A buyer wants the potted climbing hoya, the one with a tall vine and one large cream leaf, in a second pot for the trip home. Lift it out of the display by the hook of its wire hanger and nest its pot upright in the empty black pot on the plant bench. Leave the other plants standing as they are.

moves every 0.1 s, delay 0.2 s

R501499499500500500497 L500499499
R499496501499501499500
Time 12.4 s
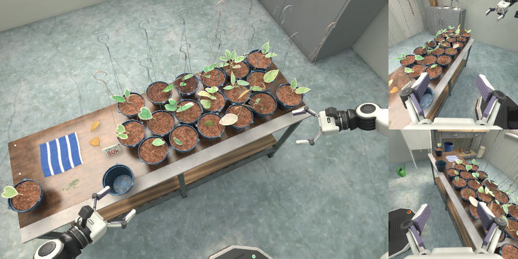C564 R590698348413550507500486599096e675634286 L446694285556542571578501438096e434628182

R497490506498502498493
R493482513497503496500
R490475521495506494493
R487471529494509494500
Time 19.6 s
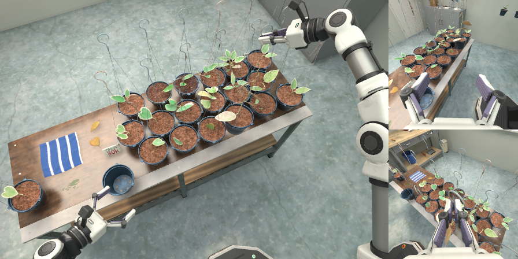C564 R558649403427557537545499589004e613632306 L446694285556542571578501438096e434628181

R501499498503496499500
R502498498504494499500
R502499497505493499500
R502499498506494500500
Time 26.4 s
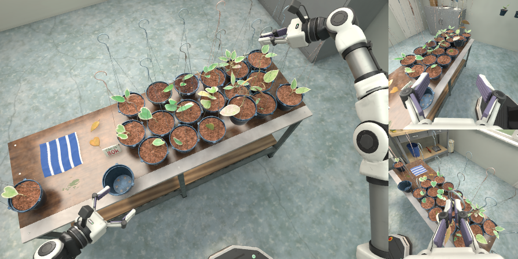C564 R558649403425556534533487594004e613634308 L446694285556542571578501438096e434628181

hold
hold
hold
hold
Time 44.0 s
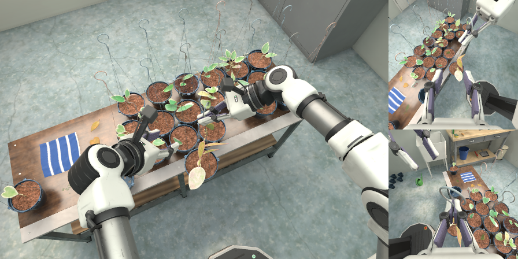C564 R506649329419557488485500599001e588605267 L484637310538574555582500443047e495597207

R485498491500498500500 L508483503
R493498495 L504491501
L502497499501500500497
L501499499
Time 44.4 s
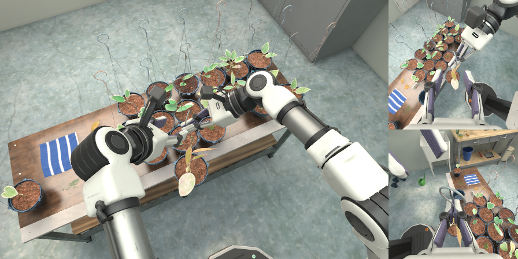C564 R497649324419557484481500598001e580608264 L488628313538574556582500443047e499597210

R501498498
hold
R501499499
hold
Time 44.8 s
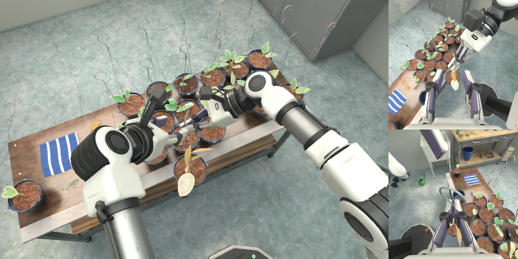C564 R496649324420557484481500598001e580608264 L488627313538573556582500443044e499597210

hold
L501499498
hold
hold
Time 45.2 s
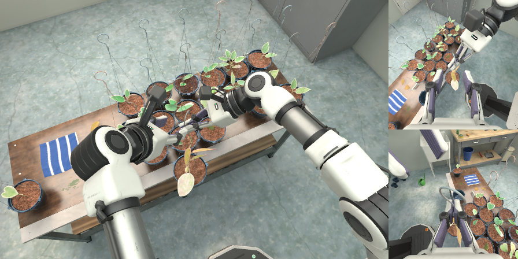C564 R496650324419557484481500598001e579608264 L488628313538573556582500443044e499597210

L502499498
L502498498
L502498498
hold
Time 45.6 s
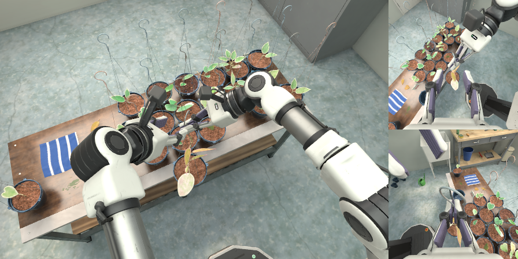C564 R496649324419557484481500598001e579608264 L488627312538573556582500443044e499597209

hold
hold
L504502502
L508504507500500500493
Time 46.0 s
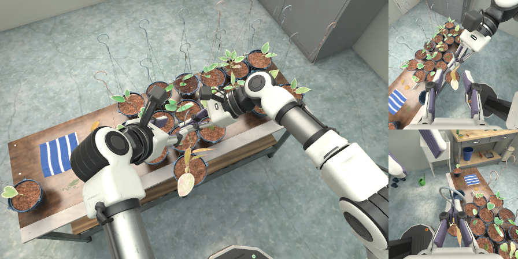C564 R496650324420557484481500598001e579608264 L489627312538573556582500443044e499597209

L512507513
L514509518500500500490
L514509517
L512508514
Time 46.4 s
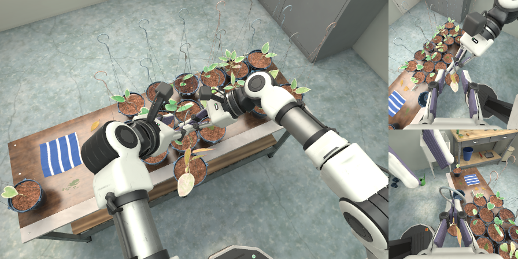C564 R496649324420557484481500598001e579608264 L492630317538573556582500443034e501598212

L510505510
L508503507
L504501503
L502500500500500499497
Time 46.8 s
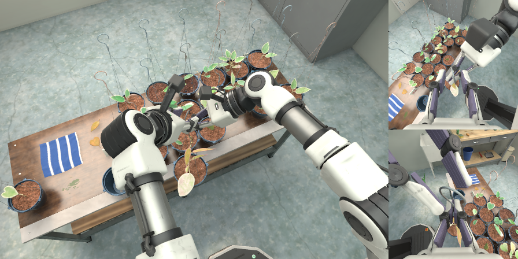C564 R496650324420557484481500598001e579608264 L496633323538574556582500443034e504600218

hold
L501499498500500500467
hold
L501499499
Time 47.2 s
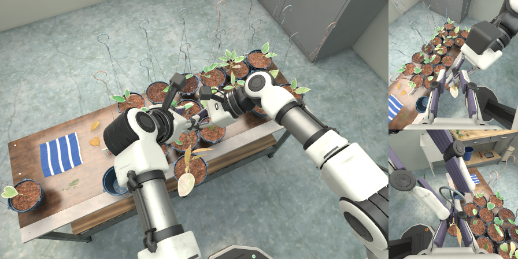C564 R496650324420557484481500598001e579608264 L497633324539573556582499443028e504601219

hold
hold
hold
hold
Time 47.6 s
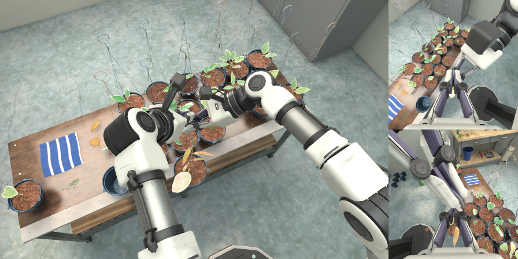C564 R496649324420557484481500598001e579608264 L497633324539573556582500443002e504601219

hold
R501499498500500500530
hold
hold
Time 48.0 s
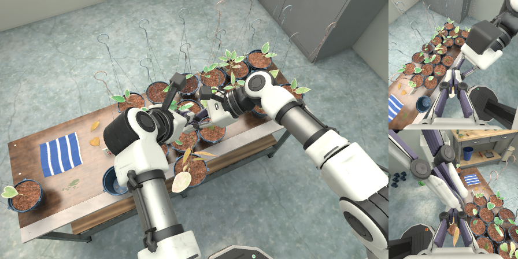C564 R496649324420557484481500598001e579608264 L497633324539573556582500443002e504601219

hold
R503499499500500500505 L500498497
R509499500 L494498496501498500500
R517499502500500500512 L487498494501495500500
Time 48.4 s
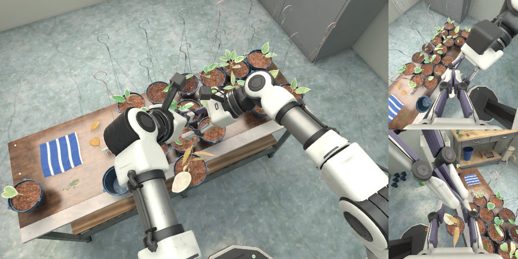C564 R496649324420557484481500598039e579608264 L497634324539574556582500443002e504601219

R528499504 L478498491500492500500
R538499506500500500513 L469498489500489501500
R542499507 L459498487500486500500
R540499506500500500506 L452498487501483500500
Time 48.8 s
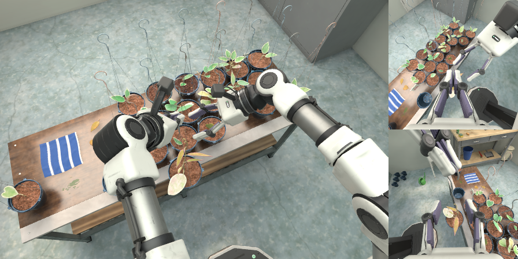C564 R505649326419557484481500598056e584606264 L489634321534573559587499450002e502600217

R531499505 L446498488501481500500
R520499503 L444498490501481501500
R509499501 L443498494501481501500
R503500499 L442498498501480501500
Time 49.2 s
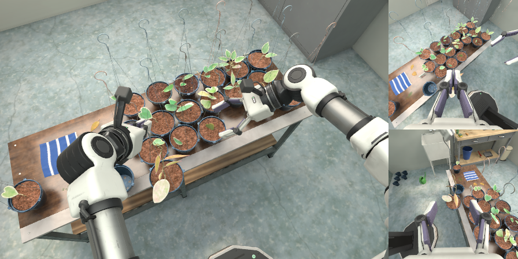C564 R519649328419556484481500598070e596602267 L471634317522573564595499469002e493598210

L443498501501480501500
L444498504501481501500
L447497507502481501500
L449498509502482501500
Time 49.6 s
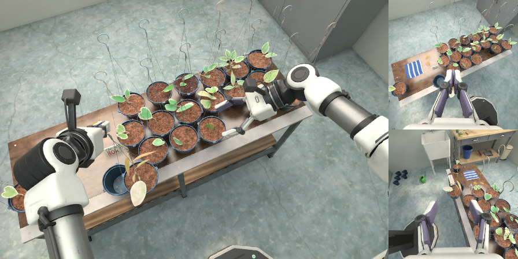C564 R521649329419557484481500598070e598602267 L444634316501574567600499499002e482601210

L456498509502484502500
L464498507501487502500
L475497504501490501500
L484497502501493501500
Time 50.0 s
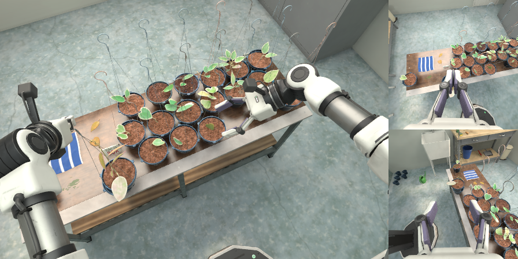C564 R521649329419557484481500598070e598602267 L425634320487574566598499520002e473607216

hold
L500498499
hold
hold
